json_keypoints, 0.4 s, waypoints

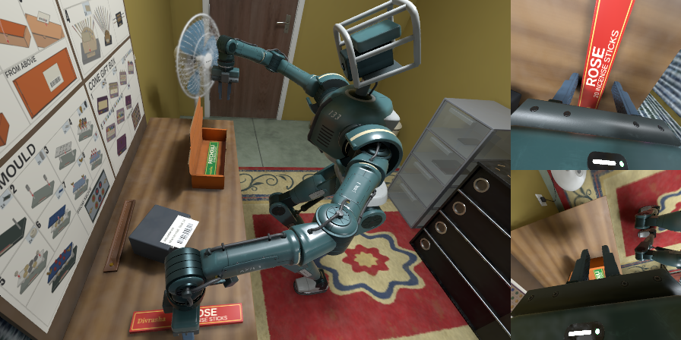R 489 -268 161, 1 2 -100, -100 1 -1, 24. L 526 568 12, 1 0 -100, -7 100 0, 62. Base. Camera 463 786 634, -11 -76 -64, -99 5 11
{"right": {"points": [487.0, -270.2, 281.3, 510.4, -268.5, 161.7, 466.7, -268.2, 161.1]}, "left": {"points": [525.0, 567.7, 132.2, 523.0, 608.9, 12.3, 528.9, 527.3, 12.1]}, "base": [0.0, 0.0, 0.000]}

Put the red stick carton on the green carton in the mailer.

{"right": {"points": [487.6, -269.8, 281.4, 510.9, -268.2, 161.7, 467.3, -267.8, 161.2]}, "left": {"points": [523.5, 568.5, 130.2, 522.2, 606.6, 10.5, 527.5, 532.6, 9.9]}}
